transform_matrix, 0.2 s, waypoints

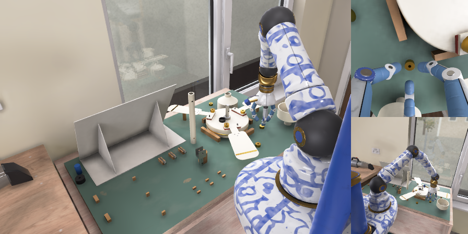R 448 -321 69, 0 0 -100, 71 -71 0, 34, tips 0 -25 146, 22 12 146, -22 12 147. Base. Camera -174 554 733, 72 -47 -52, -58 -81 -8
matrix: 0.709 0.705 0.001 0.448 0.705 -0.709 -0.002 -0.321 -0.001 0.002 -1.000 0.069; gripper: 0.034; thumb: 0.000 -0.025 0.146; index: 0.022 0.012 0.146; middle: -0.022 0.012 0.147
base: 0.000 0.000 0.000

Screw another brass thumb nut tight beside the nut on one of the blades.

matrix: 0.710 0.704 0.001 0.448 0.704 -0.710 -0.004 -0.322 -0.002 0.003 -1.000 0.050; middle: -0.021 0.013 0.146
base: 0.001 -0.001 0.000
